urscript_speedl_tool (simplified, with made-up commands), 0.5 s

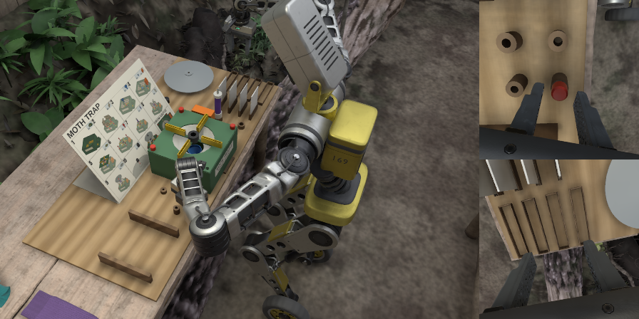R 34 1072 1476, 0 100 0, -92 0 39, 55. L -117 1223 829, 0 100 1, 79 0 -62, 36. Base. Camera 1289, 2 76 65, 100 -3 0

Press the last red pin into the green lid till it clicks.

right: speedl(in_tool([0.000, 0.000, 0.000, 0.00, 0.00, 0.00]), a=5)
right: rq_move(127)
left: speedl(in_tool([0.001, 0.000, 0.022, 0.00, 0.00, 0.00]), a=5)
left: rq_move(173)
set_base([0.000, 0.000, 0.000])
